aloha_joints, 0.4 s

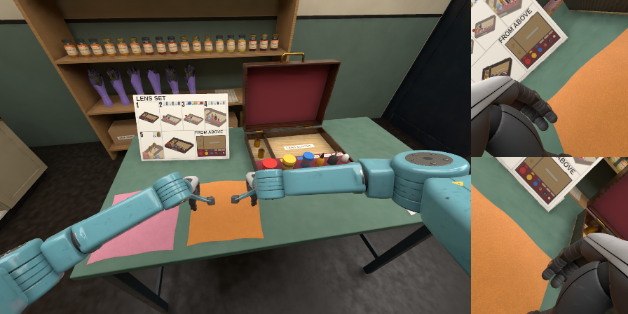R joints 78 29 -103 101 -149 68 -90, 508 -98 64, 2 0 -100, 100 1 2, 44, tips 15 17 125, 21 76 126, 4 76 125. L joints 49 27 -65 102 17 -80 64, 507 101 64, 1 0 -100, -100 0 -1, 44, tips 15 -18 124, 21 -76 126, 4 -76 125. Torso joints 373. Base. Head -5 42. Camera 130 -7 596, 74 -6 -67, -9 -100 0
[0.851, 0.470, -1.134, 1.772, 0.302, -1.393, 1.115, 0.45, 0.015, -0.018, 0.124, 0.021, -0.076, 0.126, 0.004, -0.076, 0.125, 1.362, 0.510, -1.792, 1.768, -2.600, 1.194, -1.574, 0.46, 0.015, 0.017, 0.125, 0.021, 0.076, 0.126, 0.004, 0.076, 0.125, 0.373, 0.000, 0.000, 0.000, -0.086, 0.734]

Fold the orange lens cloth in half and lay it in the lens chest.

[0.813, 0.458, -1.177, 1.687, 0.248, -1.292, 1.145, 0.45, 0.015, -0.017, 0.124, 0.021, -0.076, 0.126, 0.004, -0.076, 0.125, 1.292, 0.480, -1.819, 1.680, -2.675, 1.130, -1.546, 0.46, 0.016, 0.017, 0.125, 0.021, 0.077, 0.126, 0.004, 0.076, 0.125, 0.372, 0.000, 0.000, 0.000, -0.084, 0.733]
